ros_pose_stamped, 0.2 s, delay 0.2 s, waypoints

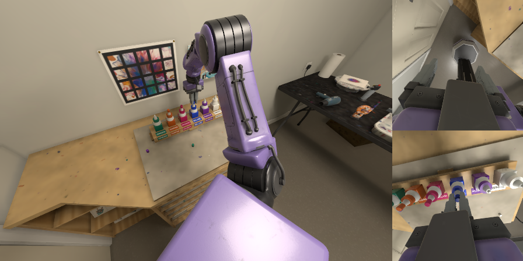R 483 -531 1041, 1 -1 -100, -40 -91 0, 12. L 358 203 1230, 0 0 -100, 0 -100 0, 94. Base. Head -52 48. Camera 96 -59 1480, 41 -52 -75, -79 -62 0
right_pose: {position: {x: 0.4832, y: -0.5311, z: 1.0413}, orientation: {x: 0.978, y: -0.206, z: 0.004, w: 0.002}}
right_gripper: {position: 0.0124}
left_pose: {position: {x: 0.3579, y: 0.2026, z: 1.2295}, orientation: {x: 1.000, y: 0.000, z: 0.001, w: 0.001}}
left_gripper: {position: 0.0940}
base: {forward: 0.0000, left: 0.0000, turn_left: 0.000}
head: {pan: -0.907, tilt: 0.846}

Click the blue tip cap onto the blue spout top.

right_pose: {position: {x: 0.4832, y: -0.5311, z: 1.0253}, orientation: {x: 0.979, y: -0.206, z: -0.004, w: 0.000}}
right_gripper: {position: 0.0000}
left_pose: {position: {x: 0.3604, y: 0.2012, z: 1.2284}, orientation: {x: 1.000, y: 0.000, z: 0.000, w: 0.000}}
